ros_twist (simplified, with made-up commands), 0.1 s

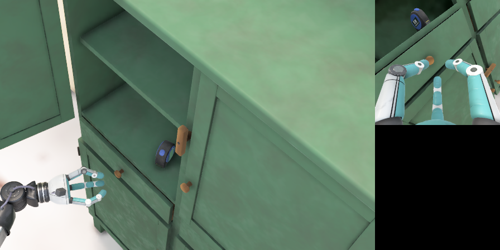R 258 -686 770, -42 -91 -4, -39 22 -89, 39, tips 0 -28 147, 24 13 147, -23 13 147. Camera -446 -317 2176, 42 -41 -81, -62 -78 8

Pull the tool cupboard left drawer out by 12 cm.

twist: {linear: {x: -0.004, y: -0.109, z: 0.014}, angular: {x: -0.02, y: 0.07, z: 0.15}}
gripper: {position: 0.039}
thumb: {thumb_x: 0.000, thumb_y: 0.000, thumb_z: 0.000}
index: {index_x: 0.000, index_y: 0.000, index_z: 0.000}
middle: {middle_x: 0.000, middle_y: 0.000, middle_z: 0.000}
